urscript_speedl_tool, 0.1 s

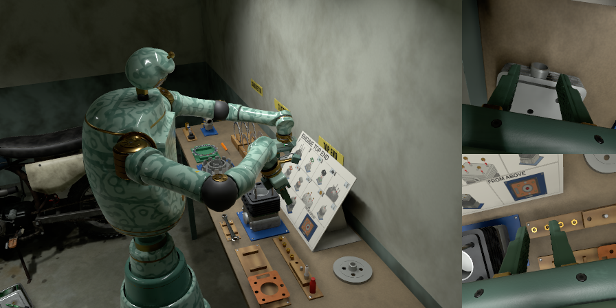R 138 773 1193, 37 92 11, 28 0 -96, 26. L 187 901 1670, 2 100 0, -99 1 -16, 46. Base. Camera 976, -3 45 89, 100 6 0

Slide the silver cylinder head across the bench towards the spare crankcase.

speedl(in_tool([-0.055, 0.247, 0.078, 0.00, -0.06, -0.01]), a=5) # right
rq_move(195) # right
speedl(in_tool([0.000, 0.000, 0.000, 0.00, 0.00, 0.00]), a=5) # left
rq_move(147) # left
set_base([0.000, 0.000, 0.00])
